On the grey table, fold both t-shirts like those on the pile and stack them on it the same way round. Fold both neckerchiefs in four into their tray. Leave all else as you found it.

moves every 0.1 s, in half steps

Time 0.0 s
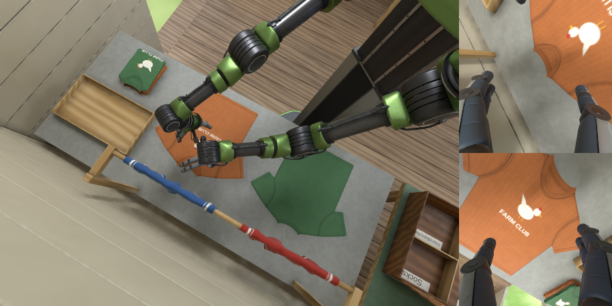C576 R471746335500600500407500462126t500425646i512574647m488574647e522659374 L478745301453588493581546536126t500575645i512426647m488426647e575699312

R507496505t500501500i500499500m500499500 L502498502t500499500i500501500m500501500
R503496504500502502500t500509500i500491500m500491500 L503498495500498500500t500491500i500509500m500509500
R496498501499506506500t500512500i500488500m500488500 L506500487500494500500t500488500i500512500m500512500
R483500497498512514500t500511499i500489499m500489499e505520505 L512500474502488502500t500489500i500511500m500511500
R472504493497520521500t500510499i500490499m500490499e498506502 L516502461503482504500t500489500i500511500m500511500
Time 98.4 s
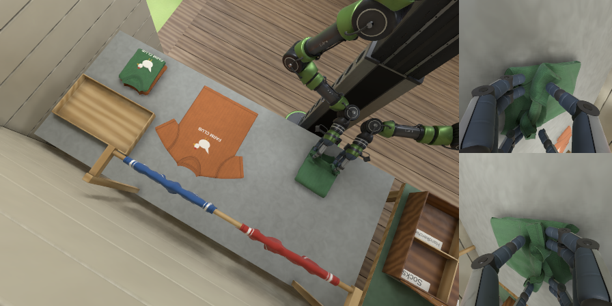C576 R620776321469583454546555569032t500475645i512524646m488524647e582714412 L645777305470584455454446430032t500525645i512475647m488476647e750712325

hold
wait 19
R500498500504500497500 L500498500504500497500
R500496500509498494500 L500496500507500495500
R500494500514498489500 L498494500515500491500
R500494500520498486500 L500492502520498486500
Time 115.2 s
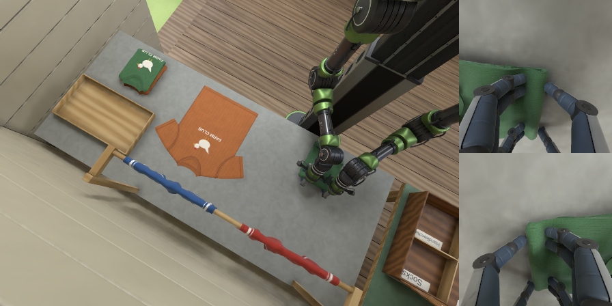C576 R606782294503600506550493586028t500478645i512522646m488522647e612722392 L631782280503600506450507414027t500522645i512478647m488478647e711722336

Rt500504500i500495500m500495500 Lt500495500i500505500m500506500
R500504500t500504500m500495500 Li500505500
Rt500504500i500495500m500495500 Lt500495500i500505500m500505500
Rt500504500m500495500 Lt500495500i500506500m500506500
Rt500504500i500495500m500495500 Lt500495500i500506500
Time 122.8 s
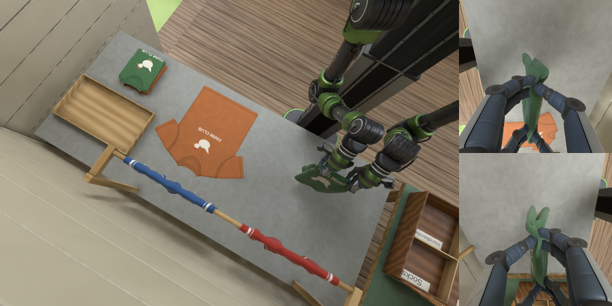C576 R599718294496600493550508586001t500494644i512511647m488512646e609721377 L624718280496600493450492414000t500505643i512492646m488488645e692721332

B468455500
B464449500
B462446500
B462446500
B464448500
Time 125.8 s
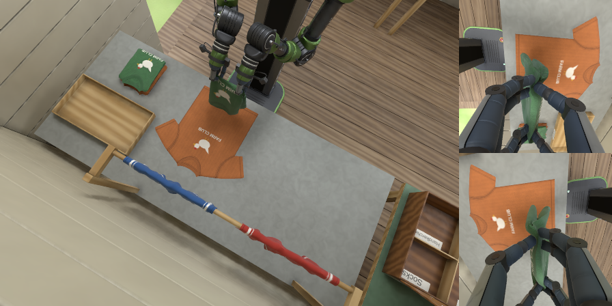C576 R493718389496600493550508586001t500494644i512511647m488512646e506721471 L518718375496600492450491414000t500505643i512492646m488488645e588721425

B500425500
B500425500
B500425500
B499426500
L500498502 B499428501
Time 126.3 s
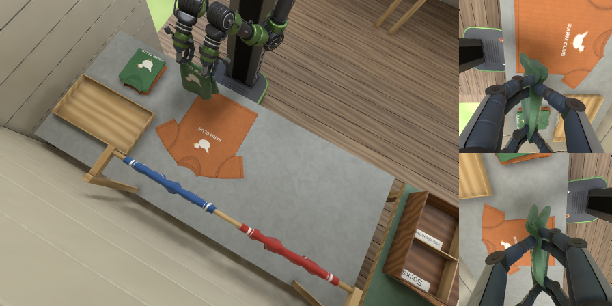C576 R459718408496600493550508586001t500494644i512511647m488512646e472721490 L484718394496600492450491414000t500505643i512492646m488488645e555721444

B500430500
B500432500
B500435500
B499438500
B500442500
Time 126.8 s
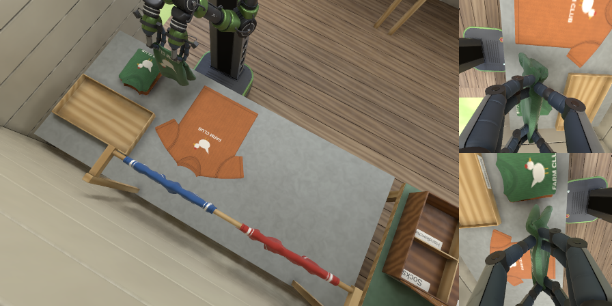C576 R429718424497600493550508586001t500494644i512511647m488512646e442721506 L455718410496600492450491414000t500505643i512492646m488488645e525721461

B500446500
B500450500
B499454500
B500459500
B500465500
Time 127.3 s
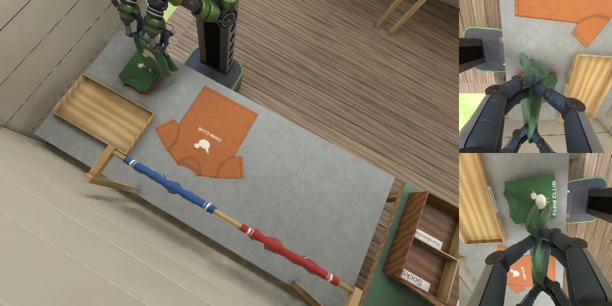C576 R408718436497600492550508586001t500494644i512511647m488512646e420721519 L434718422496600492450491414000t500505643i512492646m488488645e503721473

B500470500
B500475500
B500480500
B500486500
B500492500
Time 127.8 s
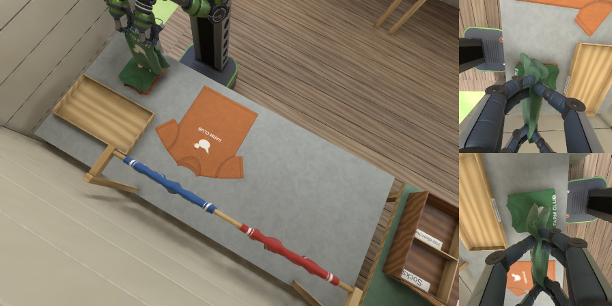C576 R399718441497600492550508586001t500494644i512511647m488512646e410721525 L424718427496600492450491414000t500505643i512492646m488488645e492721479

hold
hold
hold
hold
hold
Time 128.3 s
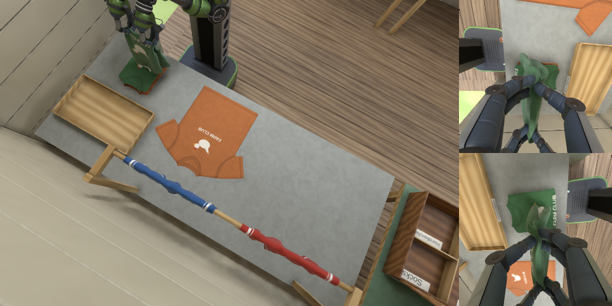C576 R399718441496600493550508586001t500494644i512511647m488512646e409721525 L425718427496600492450491414000t500505643i512492646m488488645e491721479

hold
hold
hold
hold
hold
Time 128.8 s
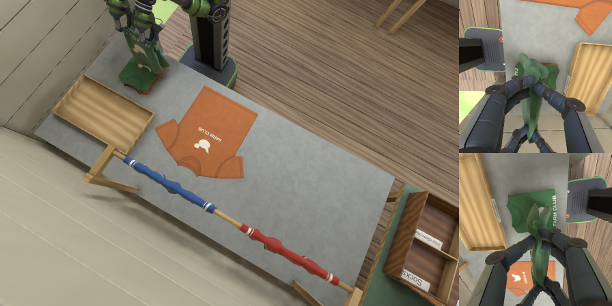C576 R399718441496600493550508586001t500494644i512511647m488512646e409721525 L424718427496600492450491414000t500505643i512492646m488488645e491721479

hold
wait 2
R500498500 L500498500 B499500500
R497498496 L497498496 B497500500
R494498491 L494498491 B495501500
R492498487 L492498487 B492501500
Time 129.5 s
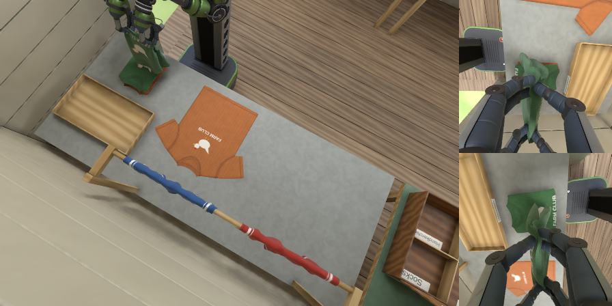C576 R399718441496600493550508586001t500494644i512511647m488512646e409721525 L424718427496600493450492414000t500505643i512492646m488488645e491721480

R489498482 L489498482 B490501500
R486498478 L486500478 B487501500
R481498475 L481500475 B486501500
R479500471 L479498471 B485501500
R478498467 L478498467 B484501500
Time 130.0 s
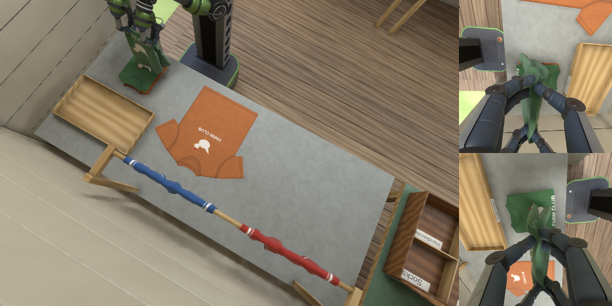C576 R400718442496600493550508586001t500494644i512511647m488512646e412720526 L425718428496600493450492414000t500505643i512492646m488488645e491720482

R476498466 L478498463 B484501500
R478498465 L478498465 B484501500
R478498467 L478498467 B485501500
R478500467 L479500469 B485501500
R481498471 L481498471 B487501500
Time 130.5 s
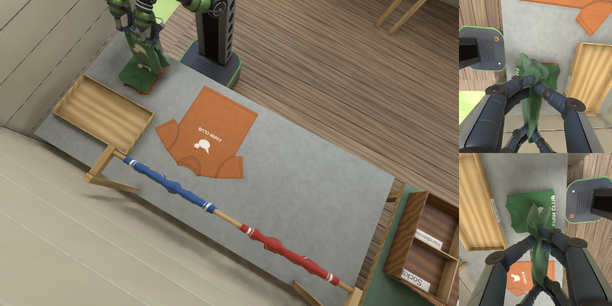C576 R400718442496600493550508586001t500494644i512511647m488512646e415719528 L425718428496600493450492414000t500505643i512492646m488488645e491718485

R483498474 L483498474 B489501500
R486498480 L486498478 B491501500
R489498484 L491500483 B494501500
R492500489 L494500489 B496500500
hold
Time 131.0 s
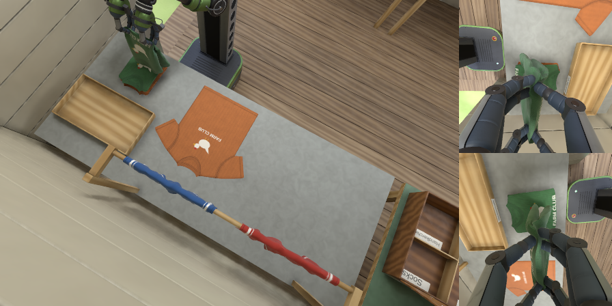C576 R399718441496600493550508586001t500494644i512511647m488512646e417717527 L425718427496600493450492414000t500505643i512492646m488488645e491717486

hold
hold
hold
hold
hold
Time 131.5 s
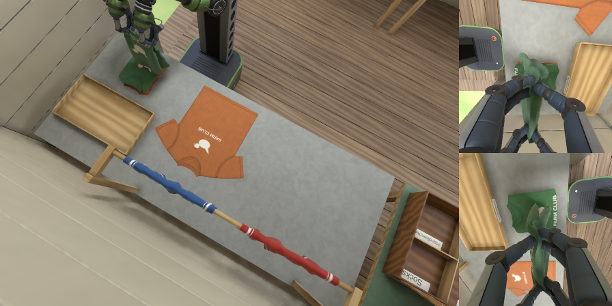C576 R399718441496600493550508586001t500494644i512511647m488512646e417717527 L424718427496600492450491414000t500505643i512492646m488488645e491717486

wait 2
R493498495 L493498497
R484496489498502500500 L484496491498502500500
R472492478496502503500 L472492480496502503500
R463490472494504503500 L463490472494504503500
R453490463493504505500 L453490463493504505500
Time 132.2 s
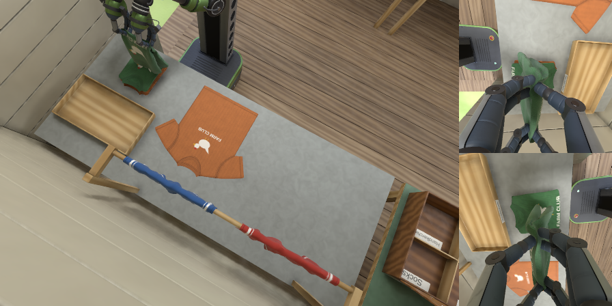C576 R396717438496600491551510586001t500494644i512511647m488512646e416717525 L421717424495599491449490415000t500505643i512492646m488488645e488716484

R446490458491504506500 L446490458493504505500
R444492455491504506500 L444490455491504506500
R443492451489506506500 L443492453491504506500
R443494451489504506500 L445494451489504506500
R445496451487504506500 L445496449487504506500
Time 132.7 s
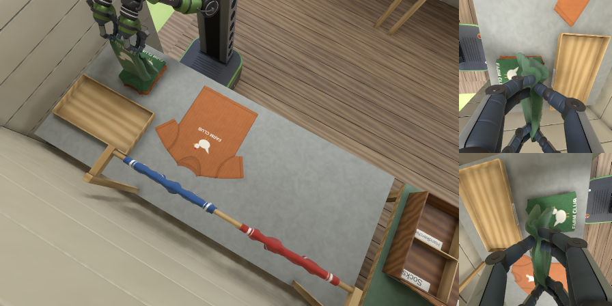C576 R385716429492599486553516583001t500494644i512511647m488512646e412714520 L410716415492599486447484417000t500505643i512492646m488488645e482712480

R445498451487502506500 L445498449487502506500
R447500450485502509500 L445500449485502509500
R447500448485502509500 L447500448485502509500
R449502450485502509500 L449502448485502509500
R451502452485502509500 L453502449485502509500
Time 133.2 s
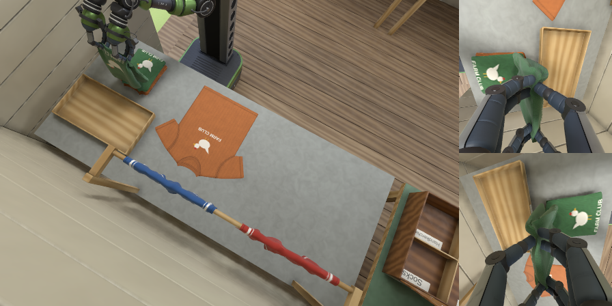C576 R374716419487597478553526581001t500494644i512511646m488512646e409712516 L399716405487597478447474419000t500505643i512492646m488489645e477709476

R456502455485502509500 L456502455485502509500
R465504463487502506500 L465502461487500508500
R473502472491502506500 L473502470491500506500
R483500485 L485502482
R492498491496500503500
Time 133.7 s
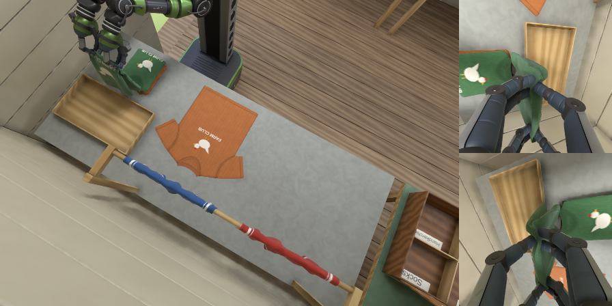C576 R367717411483594471553533578001t500494644i512511646m488512646e407711514 L392717397484594471447467422000t500506643i512492646m488489645e474707473

R498498498
hold
hold
hold
hold
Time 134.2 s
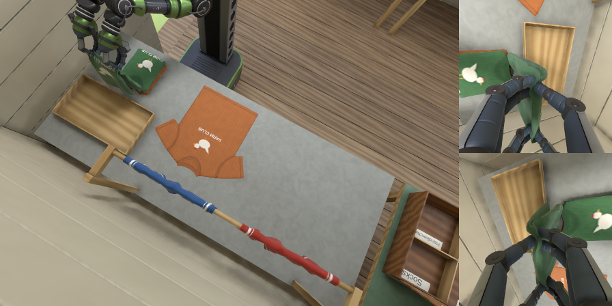C576 R366717411483594470553534578001t500494644i512511646m488512646e407711514 L392717396483594471448466422000t500506643i512492646m488489645e474706473

R502498502
R504498501 L502496502
hold
hold
hold
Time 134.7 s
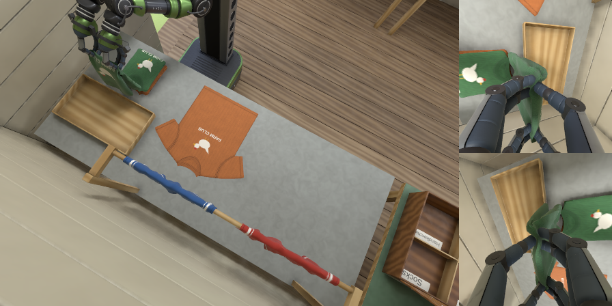C576 R367717411483594470553534578001t500494644i512511646m488512646e407711514 L392717396483594471448466422000t500505643i512492646m488489645e474706473

L502498502
hold
hold
hold
hold
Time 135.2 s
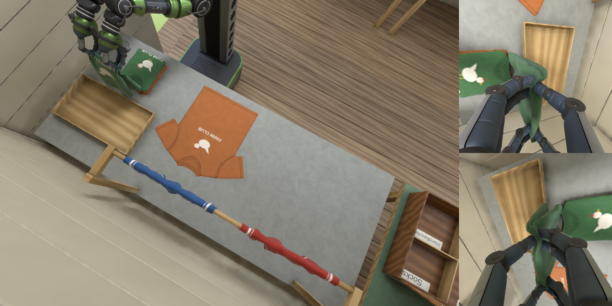C576 R367717411483594470553534578001t500494644i512511646m488512646e407711514 L392717396483594471448466422000t500505643i512492646m488489645e474706473

hold
hold
hold
hold
R500506500498500500500 L500506500498500502500
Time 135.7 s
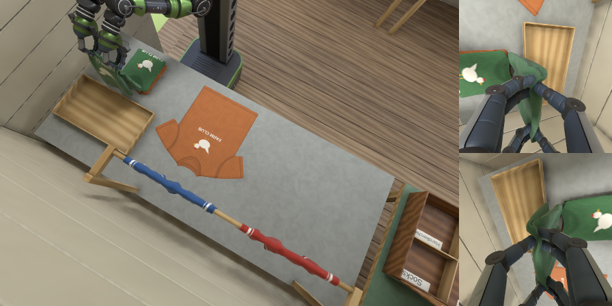C576 R367717411483594470553534578001t500494644i512511646m488512646e407711514 L392717396483594471448466422000t500505643i512492646m488489645e474706473

R498516498 L497516496496500503500
R495530497494500503500 L497530494494500503500
R495538497492500503500 L497538494493500505500
R496542499491500506500 L498544498491500506500
R498542502489500506500 L498544502489500508500
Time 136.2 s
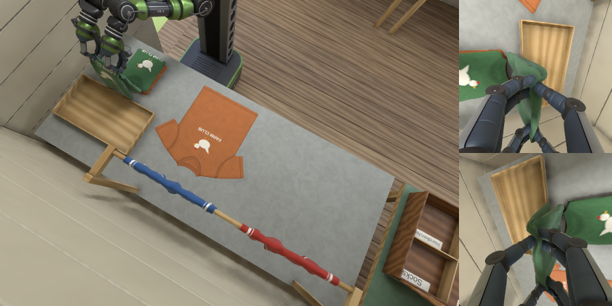C576 R366723410481592467552538577001t500494644i512511646m488512646e408713517 L391723395481592467448462423000t500506643i512492646m488489645e476708475

R506538509489500506500 L504538511487500508500
R512534520487500508500 L512532520487500508500
R520526535487498508500 L522526535485500509500
R528522546485498509500 L528524546485498509500
R531520553486498511500 L531520553485498509500
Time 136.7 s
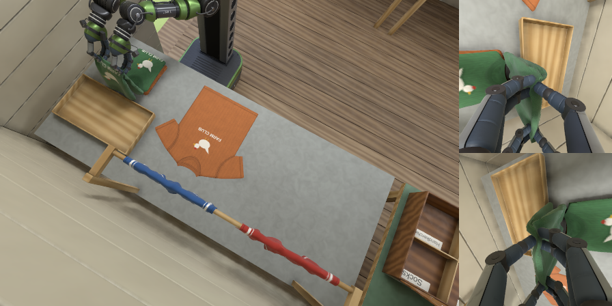C576 R368729414477588459549547573001t500494644i512511646m488512646e411717527 L393729400476588459451453427000t500506643i512492646m488489645e483713481

R534520555485498509500 L532520555487498508500
R531522553488498510500 L531522553487498508500
R531524550487498508500 L531524550487498508500
R528524548487498508500 L528526548488498510500
R528526548487500508500 L528526546488498510500
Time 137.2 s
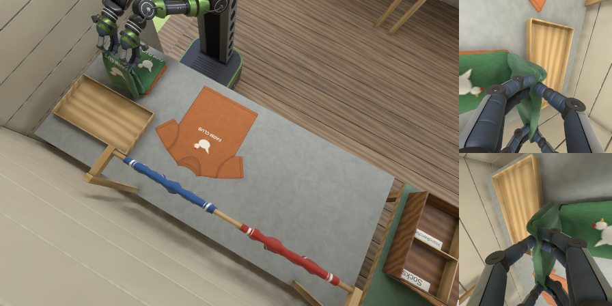C576 R374734424473583451545556569000t500494644i512511646m488512646e416721542 L399734409472583451455444431000t500506643i512492646m488489645e493719491

R528526548487500508500 L528526546487500508500
R528526546487498508500 L528526546487500508500
R526528546487498508500 L528528546487500508500
R526528544487498508500 L526530544487498508500
R526530544489500508500 L525530542489498508500
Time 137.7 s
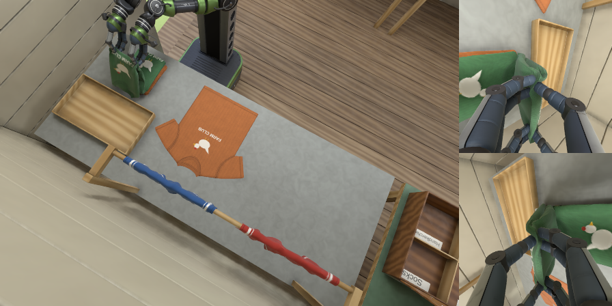C576 R379739432468577444542564565000t500494643i512511646m488512646e419722557 L403739418468577444459436435000t500506643i512492646m488489645e504721498

R525532542489500508500 L524532543489500506500
R525534540489500506500 L525534542489500506500
R525534540489500506500 L525536542489500506500
R525536540489500506500 L525536540489500506500
R523536541491500506500 L523536539491500506500
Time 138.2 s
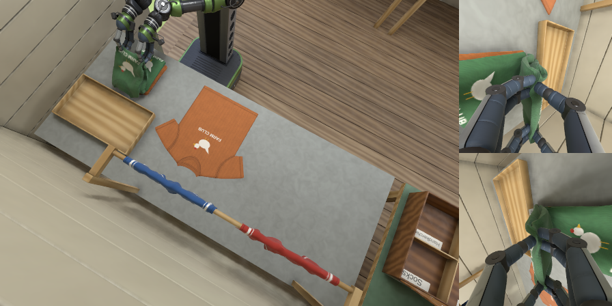C576 R383745440465571439539570560000t500494643i512511646m488512646e421722568 L408746425465571439462430440000t500506643i512492646m488489645e513722503

R521536537491500506500 L521536537491500506500
R520532533491498506500 L518532533491500506500
R517528528 L517528528493500505500
R514522522494500503500 L514522520
L508514513496500503500
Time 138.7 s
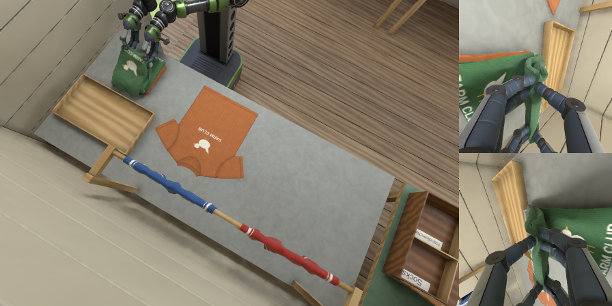C576 R386751445463568436537574557000t500494643i512511646m488512646e421720576 L411751431463567436464426444000t500506643i512492646m488489645e519722505

R505506507
L503502504
hold
hold
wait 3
R503502506498500502500 L505502505
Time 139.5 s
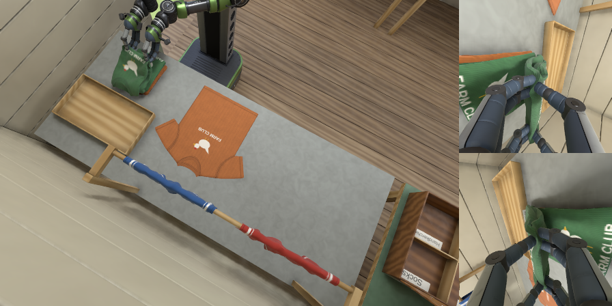C576 R386752445463567436537574556000t500494643i512511646m488512646e421720577 L411752431463566435464425444000t500506643i512492646m488489645e520722505

R506508509 L506506509498500502500
R509516515496500503500 L509514515496500503500
R511522518495498505500 L512520520494500503500
R512526524493498505500 L514526524493500505500
R515528526491498506500 L517528528493500505500
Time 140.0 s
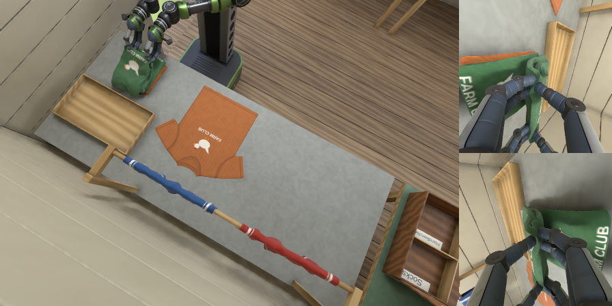C576 R388755448462564434535577554000t500494643i512511646m488512646e421720580 L413755434462564433466423446000t500506643i512492646m488489645e522722506

R517530528491498506500 L519530529493498505500
R517532530491498508500 L518530531493498505500
R517532530491498508500 L518530531491498506500
R518532531 L520530531491500506500
R520530531493500505500 L520530531493500505500
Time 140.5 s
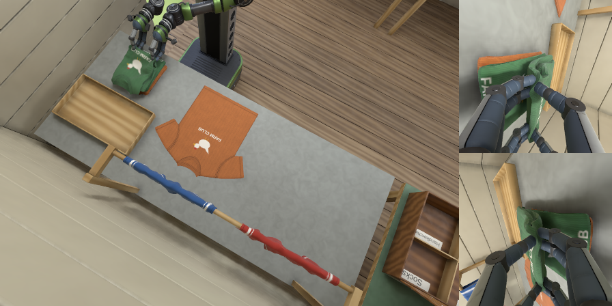C576 R391762454460559430531581551000t500494643i512511646m488512646e420719584 L416761439460559430469419450000t500506643i512492646m488489645e525722506

R520530531493500505500 L520530531493500505500
R520528531493500505500 L520528531493500505500
R520528531492500503500 L520528531
R518526531492500503500 L520526531494500503500
R517524530 L517524530494500503500
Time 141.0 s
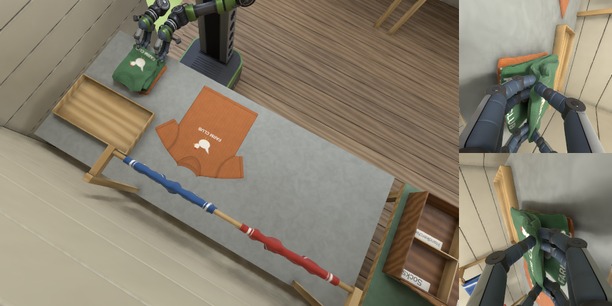C576 R394767459458555427529584547000t500494643i512511646m488512646e418718587 L419767445458555428471416453000t500506643i512492646m488489645e528722506

R514520524494500503500 L514520524
R511514518 L511514518496500503500
R506510513
L505504507
hold
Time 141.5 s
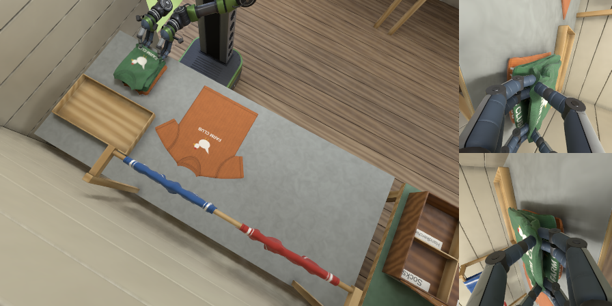C576 R396769462458553426528585545000t500494643i512511646m488512646e416717588 L421769448458553426472415455000t500506643i512492646m488489645e529722505

hold
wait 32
R502504500 L500506500
R502510500 L500514500
R502510500
L500508500
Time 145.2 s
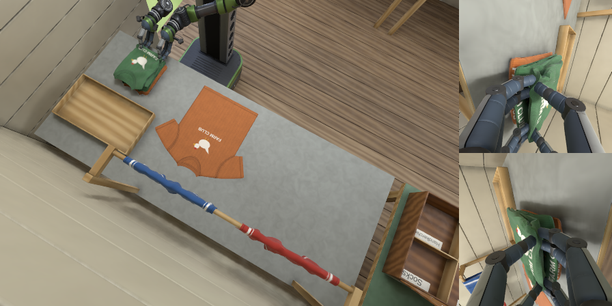C576 R396771462458553426528585545000t500494643i512511646m488512646e416717588 L421771448458553426472415455000t500506643i512492646m488489645e528722505

hold
hold
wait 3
R500500500 L500502500
hold
hold
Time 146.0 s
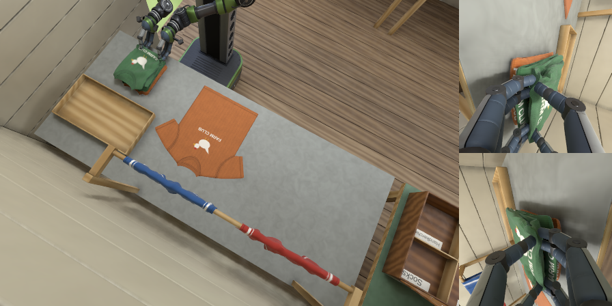C576 R396771462458553426528585545000t500494643i512511646m488512646e416717587 L421771448458553426472415455000t500506643i512492646m488489645e527722505

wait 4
R502498502t500520489i500481491 L502496500t500481489i500517492m500514494
Rt500510494i500489495m500489495 L502496502t500491494i500509496m500507497
Rt500493500i500503499m500502499 Lt500508500i500494499m500495500
Rt500482502i500512500m500511500 L502498502t500518502i500485501m500488502
Rt500481502i500514500m500513500 Lt500519502i500483501m500486502
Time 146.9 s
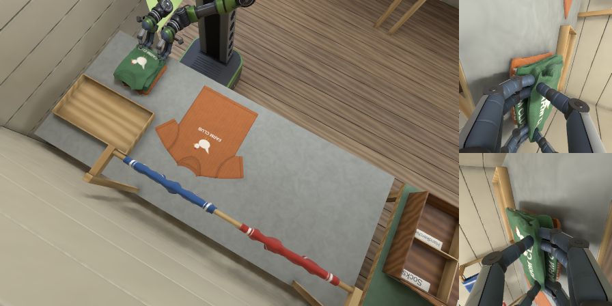C576 R396771462458553426528585545010t500487644i512514646m488515646e416717588 L421771448458553426472415455010t500513644i512487645m488485645e528722505

Rt500485502m500511501 Lt500514502m500490502
Rt500494501i500505501m500505501 Lt500505501i500493501m500493501
R500500502502500502500t500499500 Li500495501m500494501
Rt500501500
Ri500499500 Li500495501m500495501
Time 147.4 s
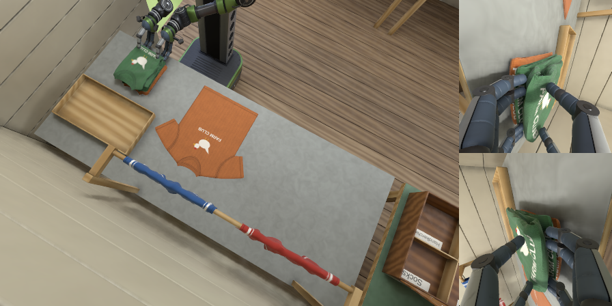C576 R396771462458553427528585545033t500474646i512525647m488524646e416717588 L421771448458553426472415455031t500525646i512477646m488478646e528722505

R500500500500500500500 Lm500495501
Rm500502500 Li500496502m500495501
Rm500501500 Li500496502
Rm500499500
Rm500499500 Lm500496501
Li500495501
R502498502 L502502502
R505496507502500500500 L505500507m500497501
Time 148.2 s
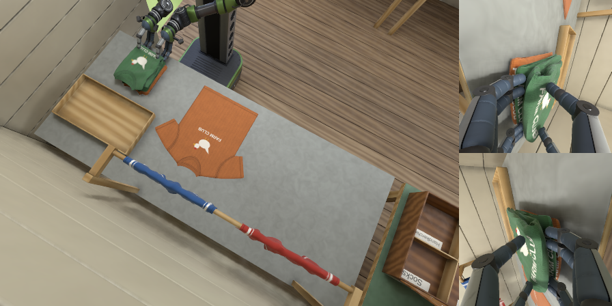C576 R396771462458553427528585545032t500475646i512524647m488524647e416717588 L421771448458553426472415455033t500525646i512475647m488475647e528722505

R511492516504500497500 L511496516504500497500
R517488528507500495500 L515490526505500495500i500500499m500498501
R520482535509500492500 L520482535509500494500i500503499m500501500
R522470537516500489500 L522472537517500491500m500503499
R520460535522500486500 L522464535524500486500
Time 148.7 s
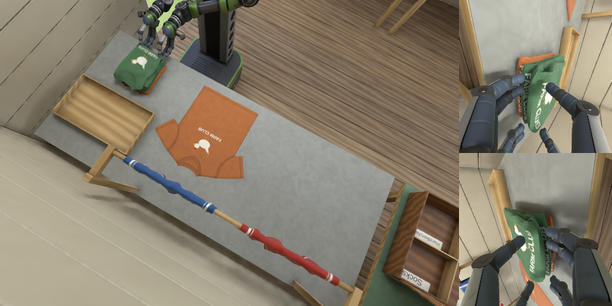C576 R399768468460559430531580550032t500475646i512524647m488524647e414715593 L424768453460559430469419450034t500525646i512475647m488474647e532721505

R517450530530500483500 L517452530530500483500
R514444524533500480500 L514444524533500480500i500501500
R510438512535500480500 L509438515535502480500
R507436503535500478500 L505436505537502478500
R503436493535502478500 L503436495537504478500
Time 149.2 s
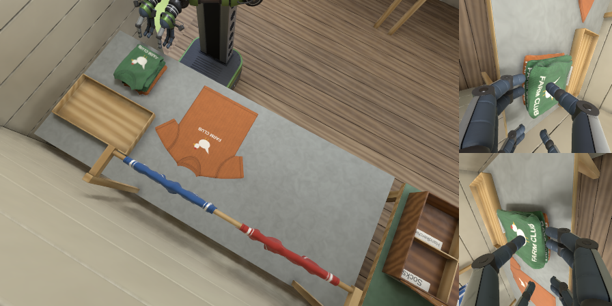C576 R401758471468578446541563566032t500475646i512524647m488524647e413713598 L426758457469578445460437434033t500525646i512476647m488475646e537720505

R502438487535502478500 L504438487535504478500
R501442484535502478500 L505442481533504478500
R501448482533500480500 L504446477531504480500
R499456482528500483500 L502454475526504483500
R499466484520500486500 L503464479520504486500
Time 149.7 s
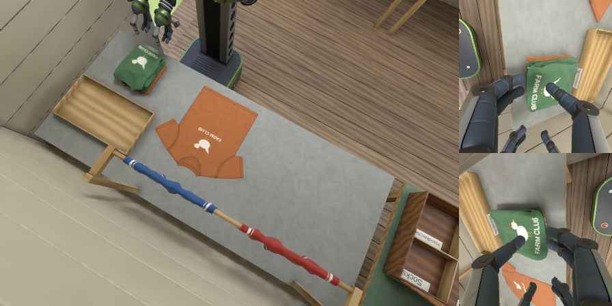C576 R401748468479591464550542576032t500475646i512524647m488524647e418717589 L427748453479591463451458424033t500525646i512476647m488475646e531721507

R498478488513500492500 L500476486
hold
hold
hold
R502498502
L502500502
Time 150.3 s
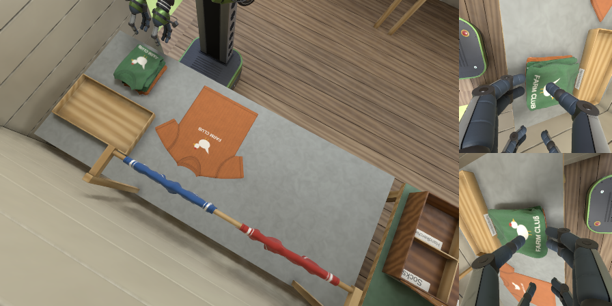C576 R400746467481593467551538578032t500475646i512524647m488524647e419719583 L427746452481592467449462423033t500525646i512476647m488475646e527722507

hold
hold
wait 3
B501502500
L502500502 B504507500
B508515500
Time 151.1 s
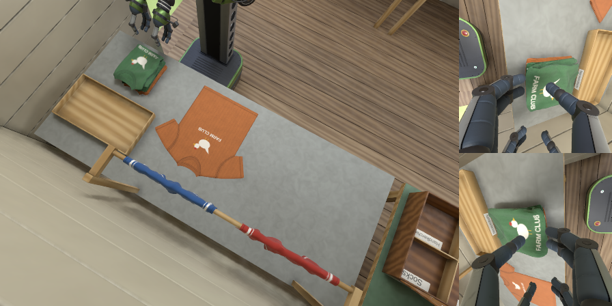C576 R401746466481593467551538577032t500475646i512524647m488524647e420719583 L428746451481592467449462423033t500525646i512476647m488475646e528722506

B512524499
B516532499
B520540499
B524546499
B527552498
